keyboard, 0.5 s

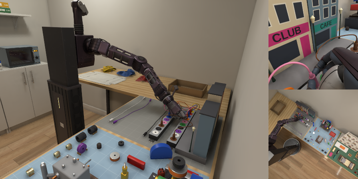R 292 436 770, 73 68 -5, -6 -1 -100, 1, tips 14 29 90, 15 49 92, 6 38 52, -9 36 47, -19 35 42. Base. Camera 490, 1 35 94, 100 -3 0

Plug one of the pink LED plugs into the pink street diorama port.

> d4 f3 i1 l4 x1
